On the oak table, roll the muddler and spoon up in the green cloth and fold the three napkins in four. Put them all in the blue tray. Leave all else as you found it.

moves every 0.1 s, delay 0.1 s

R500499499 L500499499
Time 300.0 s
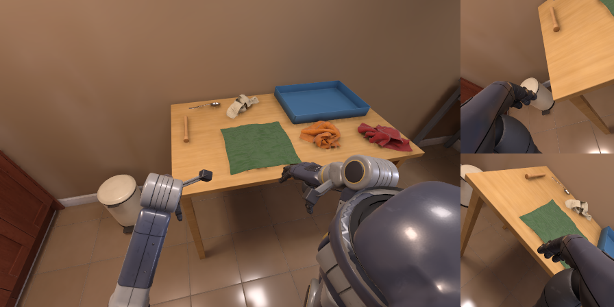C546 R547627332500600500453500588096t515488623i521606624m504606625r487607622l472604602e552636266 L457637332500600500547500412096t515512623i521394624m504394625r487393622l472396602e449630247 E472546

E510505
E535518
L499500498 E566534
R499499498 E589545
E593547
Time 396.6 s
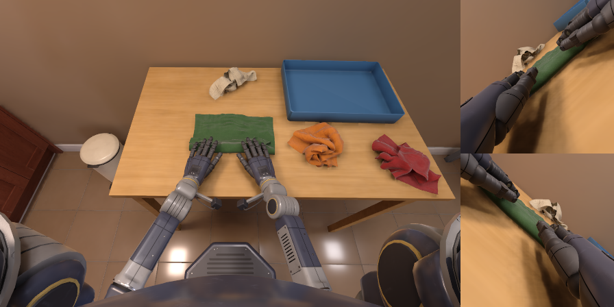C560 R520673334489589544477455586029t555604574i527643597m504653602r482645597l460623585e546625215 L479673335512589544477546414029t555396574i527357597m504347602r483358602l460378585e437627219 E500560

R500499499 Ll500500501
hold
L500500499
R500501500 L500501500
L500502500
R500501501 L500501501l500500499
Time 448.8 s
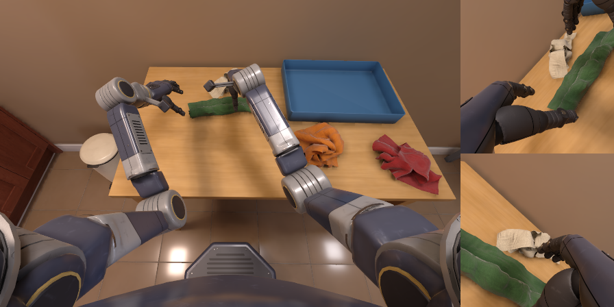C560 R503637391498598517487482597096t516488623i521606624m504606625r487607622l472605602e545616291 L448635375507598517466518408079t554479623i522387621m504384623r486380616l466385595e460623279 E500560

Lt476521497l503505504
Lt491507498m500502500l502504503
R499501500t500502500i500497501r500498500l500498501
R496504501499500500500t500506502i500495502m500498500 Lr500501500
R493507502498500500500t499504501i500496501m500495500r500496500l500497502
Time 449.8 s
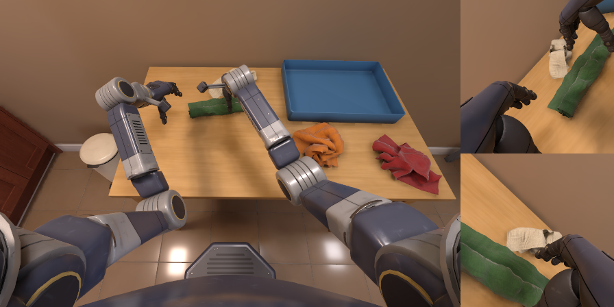C560 R497644394499599512486488598087t515495624i521595627m504599625r487599622l472599605e541612295 L448635375507598517466518408096t515512623i521394624m504394625r487393622l472395602e460623279 E500560

R494514502498500500500t500502500i500500498m500501500l500498501
R496513501t500508501i500504499m500499500r500498500l501498501
R498513500499500500500t500502500i500506498m500498500r500498500l500501500
R500513500t500502500i500500499m500495500r500497500l500499501
R500513500t500501499i500498499m500495500r500496500l500496502
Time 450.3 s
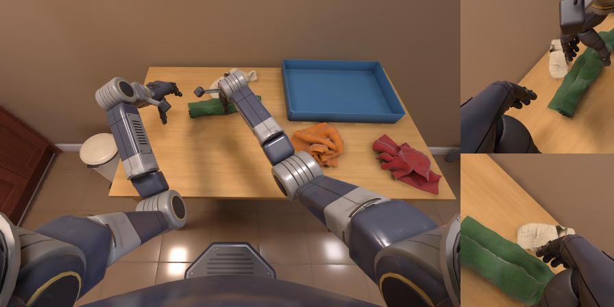C560 R495652396499600508486492599081t515501625i521600626m504596625r487595622l472598606e538609297 L448635375507598517466518408096t515512623i521394624m504394625r487393622l472395602e460623279 E500560

R501514499499500500500i500496500
R501513498t500502500i500496500m500497500r500497500
R501511498i500495500l500498501
R501510498t500502500m500498500r500498500l500498501
R500506499i500496500
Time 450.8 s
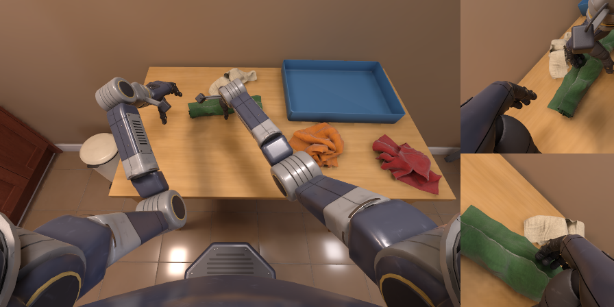C560 R495660395499600507486493599073t515503625i521592626m504591625r488591622l472593608e538609297 L448635375507598517466518408096t515512623i521394624m504394625r487393622l472395602e460623279 E500560

R500503499t500506500i500499500m500498500
Rt499500500i500498500m500499500
Rt500499500
hold
Rt500499500
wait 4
Rt500502500r500497500l501497501
R501498499t500508500i500496500m500498500
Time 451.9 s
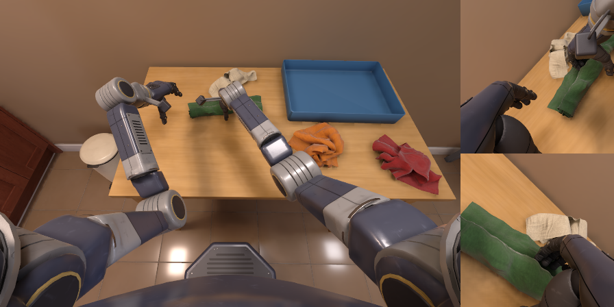C560 R495662396499600507486492599069t515504624i521589625m504589625r488590622l472592608e538609297 L448635375507598517466518408096t515512623i521394624m504394625r487393622l472395602e460623279 E500560

Rt500502500i500499500m500499500
R501499499t500509500i500495500m500496500
Rt500501500i500499500m500499500r500497500l500497500
Rt500508500i500496500m500498500
Rt500501500i501495500m500495500r500495500l500497500
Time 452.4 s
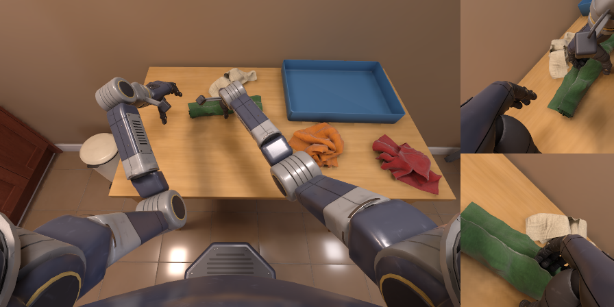C560 R495661396499600507486492599059t515512625i520585625m504586625r488586622l473586610e538609297 L448635375507598517466518408096t515512623i521394624m504394625r487393622l472395602e460623279 E500560

Rr500496500l499497500
R500499500i501500500m500499500
Rt500505500i500498500m500500499
Rt499500500i500499500m500498500
Rt500502500i499497500m500496500r500497500l500498500
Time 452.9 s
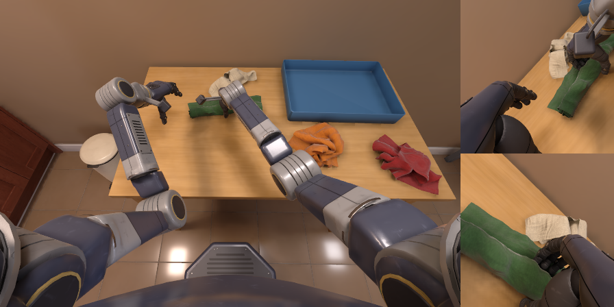C560 R495661396499600507486493599051t515515625i521581626m504583625r488581622l472583610e537609297 L448635375507598517466518408096t515512623i521394624m504394625r487393622l472395602e460623279 E500560

Ri500497500m500495500l500497500
Rt500504500m500501500r500497500
Rt500501500m500498500l501500500
Rt500505500i500497500r500496500l501497500
R501499499t500502500r500497500l500499500
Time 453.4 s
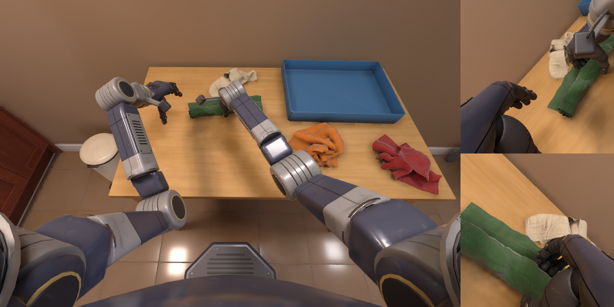C560 R495661396499600507486492599046t515517625i521577626m504579625r488578622l472580610e537609297 L448635375507598517466518408096t515512623i521394624m504394625r487393622l472395602e460623279 E500560

Rt500503500l500497500
Rt501510498i500494499m500497499
Rt500503500i500496500m500495500r500496500l500497500
hold
R501500500i500501500m500499500l500496500
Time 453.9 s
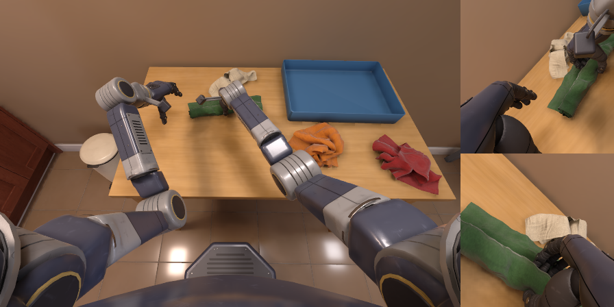C560 R495661396499600507486492599033t516525624i521571625m504574625r488574622l472576610e537609297 L448635375507598517466518408096t515512623i521394624m504394625r487393622l472395602e460623279 E500560

Rt500507499i500496499m500499500r500495500l500494500
R500499499t501514497i500493499m500498500
Rt501515497i499492499
Rt501516495i499491498m500496499r500496499l500497499
Rt501514496i499490498m500495499l500497499
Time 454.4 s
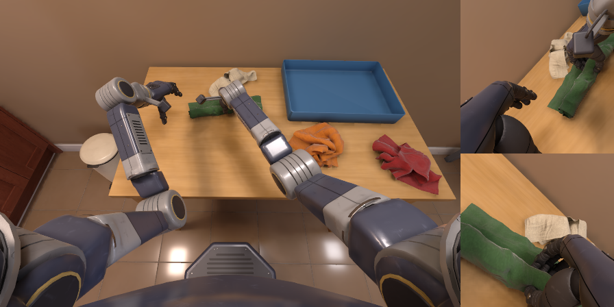C560 R495661396499600508486492599022t516532623i521568625m504571625r488569622l472570610e537608297 L448635375507598517466518408096t515512623i521394624m504394625r487393622l472395602e460623279 E500560

R501500499l500497500
Rt501511497i500491498
Rt501514496i500489498m500497500l500498500
Rt501515495i500489497m500497499
R501501500i500488497l500498500
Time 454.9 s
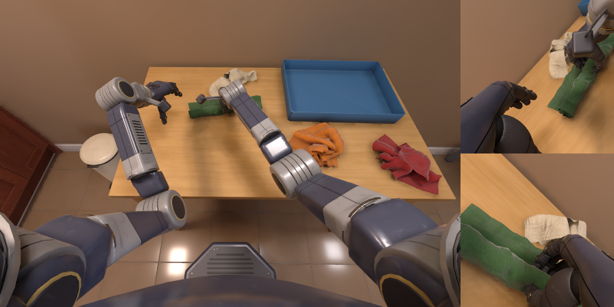C560 R495661397499600508486492599019t516533623i521567625m504567625r488568622l472566609e537608298 L448635375507598517466518408096t515512623i521394624m504394625r487393622l472395602e460623279 E500560

Rt501516495m500497499
hold
hold
R502500497499500499500m500497499
R502498495498500499500l500499500
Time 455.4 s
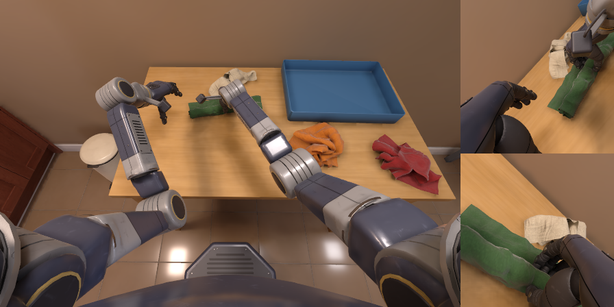C560 R495661397499600507486493599018t515533623i521566625m504567624r488568622l472564609e537608298 L448635375507598517466518408096t515512623i521394624m504394625r487393622l472395602e460623279 E500560

R502497492498501500500
R502496490497501500500t502512496
R502496489496501499500t502505498i500493498m500499500
R502496489496501499500t501500501i500496500m500500501
R502498488495501500500
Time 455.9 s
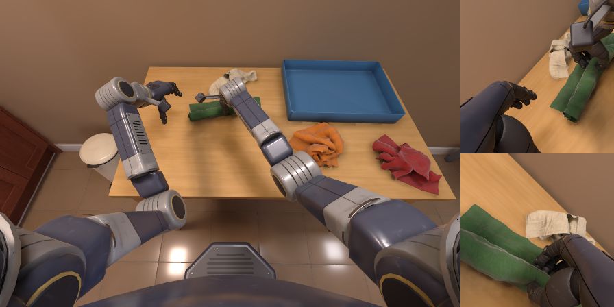C560 R495659392500600502488498599013t515537622i521564625m504566624r488566621l472564609e538609297 L448635375507598517466518408096t515512623i521394624m504394625r487393622l472395602e460623279 E500560

R503499487494502500500t501500500l500499500
R504499485494502499500t501503499i500495499m500498500l500498500
R503500483493502499500t501505499e503500501
R504500481491502499500t501506498i500494498l501498500
R505499480490502499500t501504499i500496499
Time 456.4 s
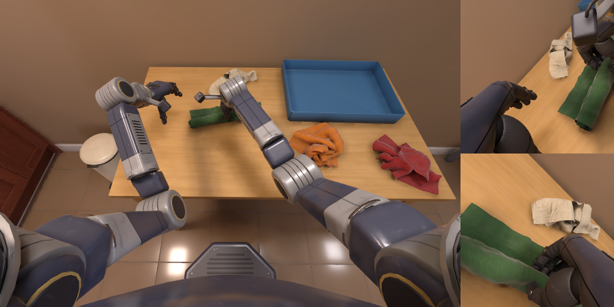C560 R497659384501599490491511599013t515536623i521563625m504565625r488566621l472562609e539611295 L448635375507598517466518408096t515512623i521394624m504394625r487393622l472395602e460623279 E500560

R505500479490503499500
R504500479490503499500
R504500479490502500500
R505500479490502500500
R505500481491503499500
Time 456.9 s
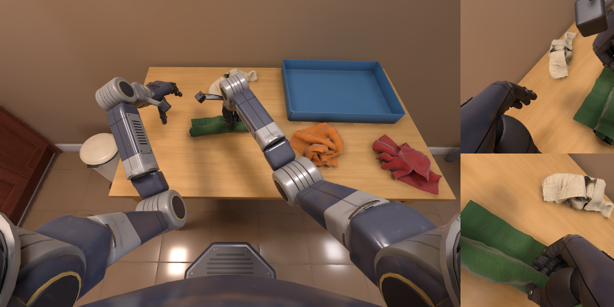C560 R499659372501596471496529596013t515536623i521562625m504565625r488566621l473561609e539612294 L448636375507598517466518408096t515512623i521394624m504394625r487393622l472395602e460623279 E500560

R504500483492503499500
R503500485493502500500
R503500488494501500500
R503500491496501500500
R502499494497501500500
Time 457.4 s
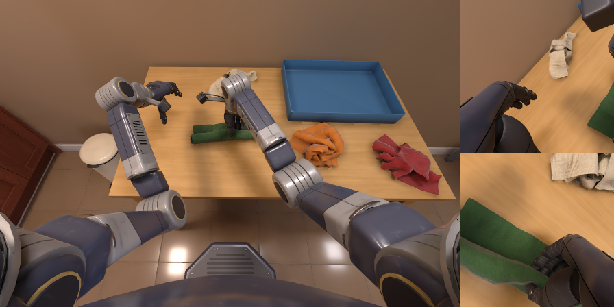C560 R501659364500591458500542591013t515536623i521562625m504565625r488566621l473561609e539613294 L448636375507598517466518408096t515512623i521394624m504394625r487393622l472395602e460623279 E500560

hold
hold
hold
R501500498501500500500
R501500498502500500500
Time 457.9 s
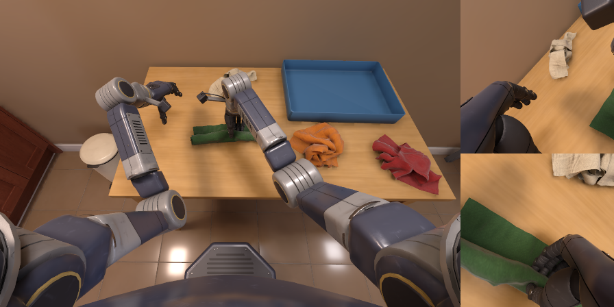C560 R501659363500590457500543590012t515536623i521562625m504565625r488566621l473561609e539612294 L448636375507598517466518408096t515512623i521394624m504394625r487393622l472395602e460623279 E500560

R501499499502500500500
R501499499502500500500
R500499499503500500500t500501500i500498500l500501500
R500499499504500500500t500495501i500503500m500501500r500501500l500506500
R500499499504500500500t500490501i500507500m500504500r500503500l500509500
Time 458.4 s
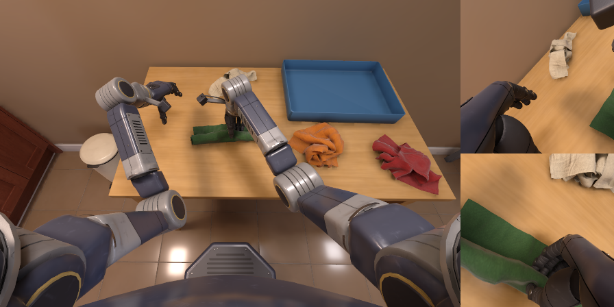C560 R501659363500592461500539592013t515535624i521562625m504565625r488566621l473561609e540614292 L448636375507598517466518408096t515512623i521394624m504394625r487393622l472395602e460623279 E500560

R501499499504500500500t500492501i500505500m500502501r500501500l500507500
R501499499503500500500t500490500i500508500m500506500r500506500l500509500
R500499499503500501500t500496500i500503500m500503500r500502500l500504500
R500499499503500500500t500492500i500508500m500508500r500508500l500508500
R500499499503500500500t500497500i500503500m500503500r500503500l500503500
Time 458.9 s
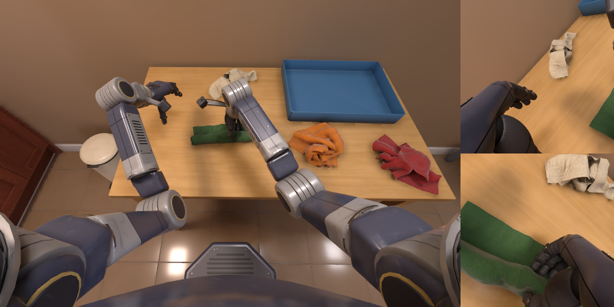C560 R501659364500594467500533594032t515524624i521570625m504570625r488571621l473573609e541616289 L448636375507598517466518408096t515512623i521394624m504394625r487393622l472395602e460623279 E500560

R500499499t500491500i500508500m500508500r500508500l500508500
R501499499501500500500
hold
Rt500498500
hold
hold
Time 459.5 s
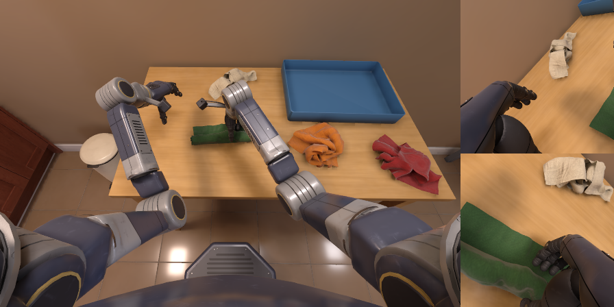C560 R501659364500595469500531595050t515514624i521579625m504579625r488579621l473581609e541617288 L448636375507598517466518408096t515512623i521394624m504394625r487393622l472395602e460623279 E500560

R500494499502499500500t500498500i500502500m500502500r500502500l500502500 L502500495
R500488498504499500500t500496500i500504500m500504500r500504500l500504500 L505502492500501500500
R501485497505499500500 L507503489
R501483497506499500500t500497500i500503500m500503500r500503500l500503500 L508503487500502500500
R500484498507498500500t500497500i500503500m500503500r500503500l500503500 L509503486
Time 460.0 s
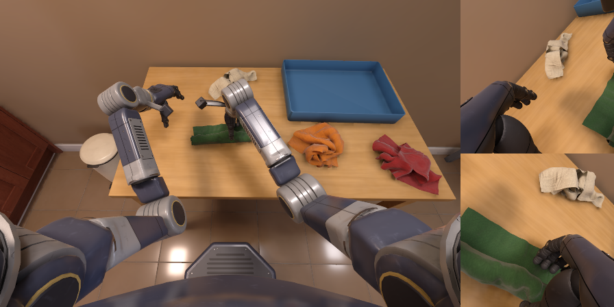C560 R501654364500597475499525597056t515511624i521582625m504583625r488583621l472585609e542618287 L450637371507598517465518408096t515512623i521394624m504394625r487393622l472395602e460624276 E500560

R501486498507497500500t500497500i500504500m500503500r500504500l500503500 L510504486500502500500
R504490496507496500500t500496500i499504500m500504500r500504500 L512504486
R508492494508495501500i499503500r500503500l500502499 L514504485500501500500
R514494490509493501500t500496500i500504500m500504500r500504500l500503499 L516505483501501500500
R520494486510491501500t500496500m500504500r500504500l500504499 L518505482501501500500
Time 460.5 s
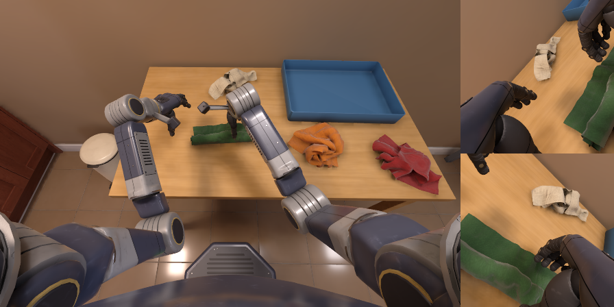C560 R504648362501600490491510599066t515507624i521587625m504587625r488588621l472588609e545622281 L457639364507598517462518409096t515512623i521394624m504394625r487393622l472395602e459628267 E500560

R524495483511490502500t500495500i500504500m500504500r500504500l500506498 L519505482501501500500
R526495482511489503500i500504500m500504500r500503500 L520506482
R527496482510489502500t500496500i500504500m500504500r500504500l500504498 L520506483501501499500
R527497483509489502500t500496500i500504500m500504500r500504500l500504499 L518505484
R525498484507490503500t500496500i500504500m500504500r500504500l500504498 L516504486
